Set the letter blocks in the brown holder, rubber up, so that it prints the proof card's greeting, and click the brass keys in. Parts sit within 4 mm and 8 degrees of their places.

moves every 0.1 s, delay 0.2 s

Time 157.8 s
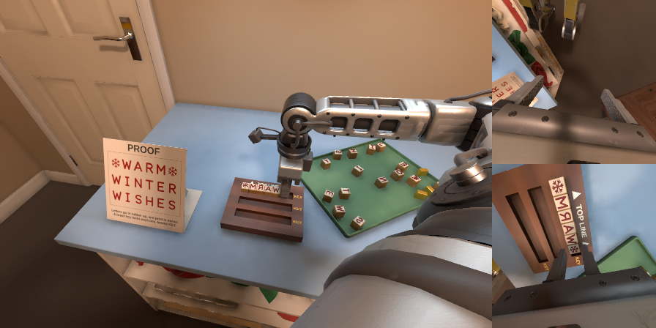C543 R526606341500600501518499598028e594544319 L427552248500600500421500438110e401483182 E463543

R540497503499496500500
R551499504500495500500
R558500505500494501500e513437472
R561500505500493501500e508448471
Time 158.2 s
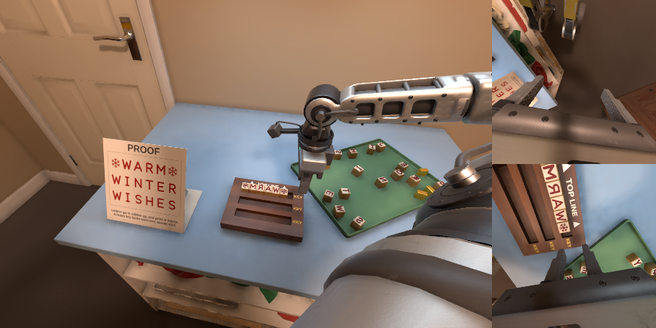C543 R542604342500600500513500599032e602524312 L427552248500600500421500438110e401483182 E463543

R561499505500494500500
R561499505500494499500
R561500505500493500500
R561500505500493500500
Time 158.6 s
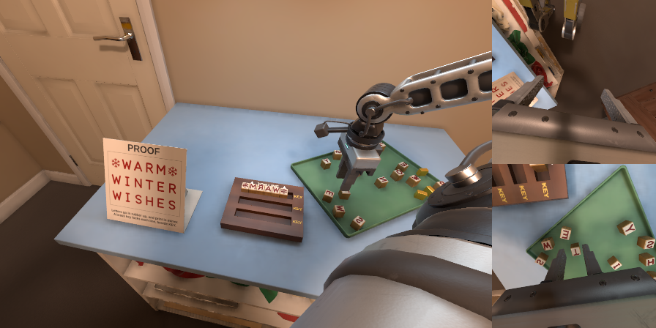C543 R568604345500600500503500600032e604505300 L427552248500600500421500438110e401483182 E463543

R561500505500493500500
R561500504500493499500
R561500504500493499500
R561500504500493500500
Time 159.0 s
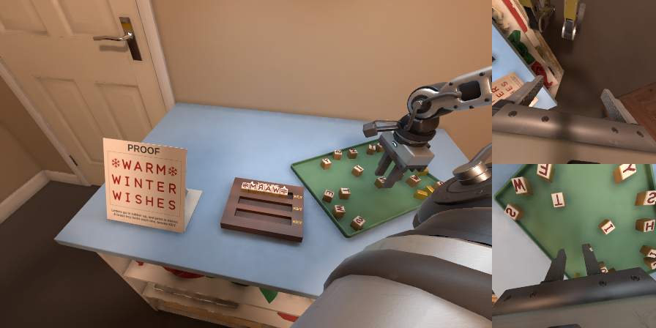C543 R595604347500600500494500600032e606502294 L427552248500600500421500438110e401483182 E463543

R561501505500493500500
R558502505500493499500
R552503504500494499500
R540504503500496499500
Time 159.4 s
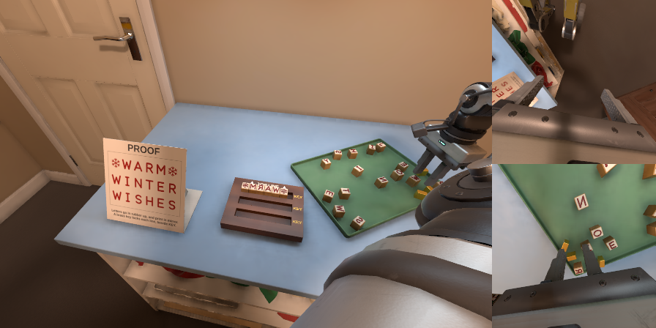C543 R621604350499600500484500599032e609507292 L427552248500600500421500438110e401483182 E463543

R525504502500497499500
R513504501
R505503500
R501502500500500500500
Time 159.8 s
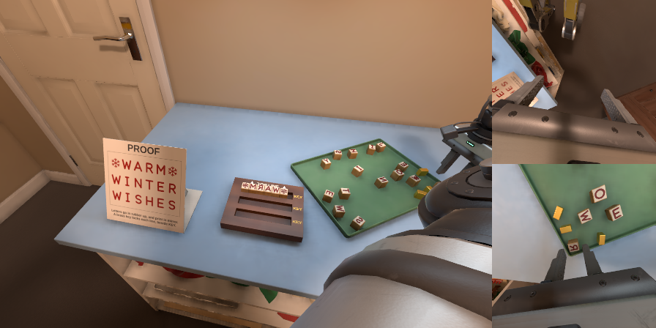C543 R633606351500600500479500598032e610513294 L427552248500600500421500438110e401483182 E463543

hold
hold
hold
R500503500
R500507499
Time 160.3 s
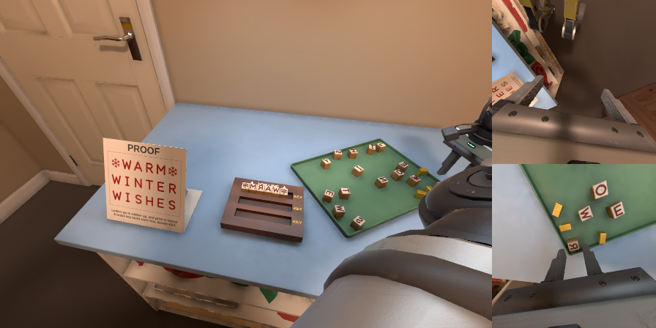C543 R633606351500600500479500598032e610513294 L427552248500600500421500438110e401483182 E463543

R500511500
R500512500
R500512500
R500510500
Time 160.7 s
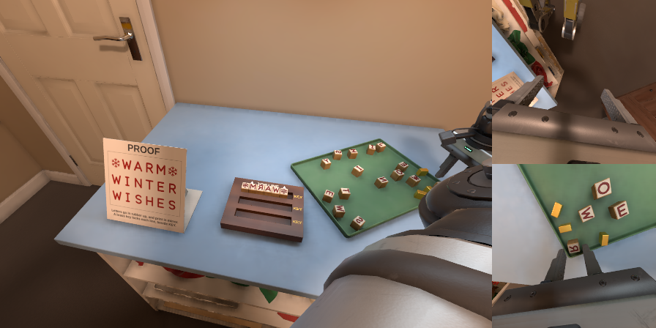C543 R633611350500600500479500598032e610515296 L427552248500600500421500438110e401483182 E463543

R500507500
R500504500500499500500
hold
hold
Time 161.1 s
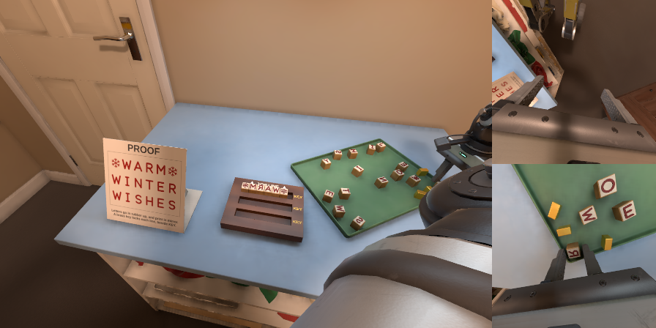C543 R633614350500600500479500598032e610517297 L427552248500600500421500438110e401483182 E463543

R500500500500500500480
hold
hold
hold
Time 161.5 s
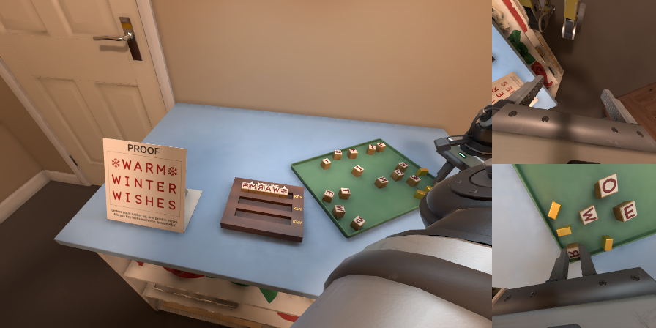C543 R633614350500600500478500598021e610517297 L427552248500600500421500438110e401483182 E463543

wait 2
R500496500
R500491500
R500484499e502493491
R499479500e502491489
R496477500500501500500
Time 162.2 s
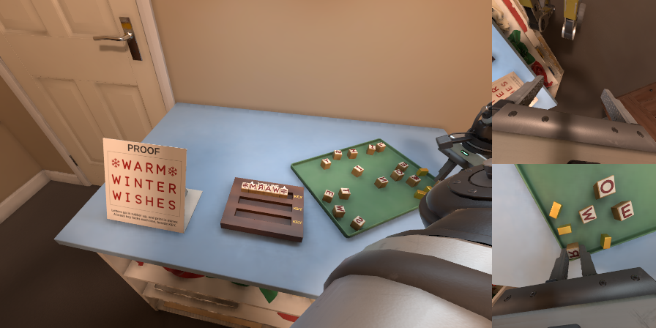C543 R633610350500600500478500598021e610515295 L427552248500600500421500438110e401483182 E463543

R489479499
R475486497500502500500
R461493496500504500500
R449498496500505500500
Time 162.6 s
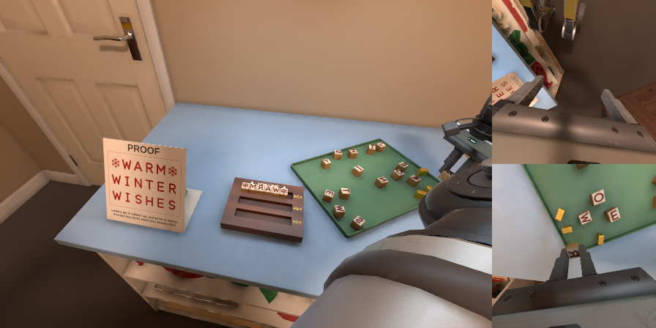C543 R628602350500600500480500598021e610509291 L427552248500600500421500438110e401483182 E463543

R441500495500505500500
R437500494500505501500
R437500494500505501500e494491505
R438500494500505501500
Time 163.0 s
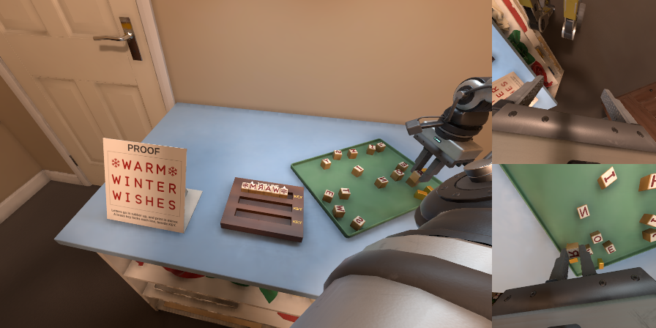C543 R603601347501600500487500599021e607501291 L427552248500600500421500438110e401483182 E463543

R438500494499506501500
R437500494499506500500
R437500494500506500500
R438501494500506501500
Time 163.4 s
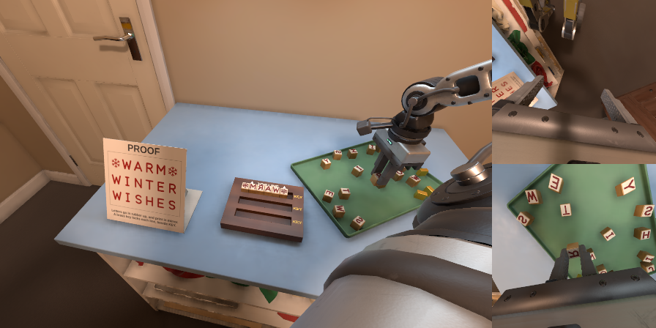C543 R576601344501600500495500600021e604500296 L427552248500600500421500438110e401483182 E463543

R438501494500506501500
R437500495500506500500
R438500495500505500500
R441500495500505501500
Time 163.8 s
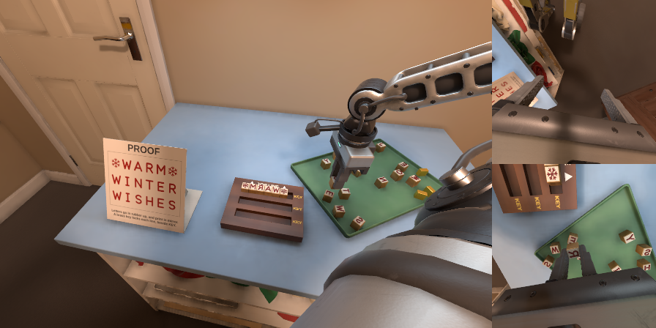C543 R549601341501600500503500600021e602511308 L427552248500600500421500438110e401483182 E463543

R445500495500506501500e482585525
R444500495500506500500e466582526
R439500495501505500500
R441502494501504500500
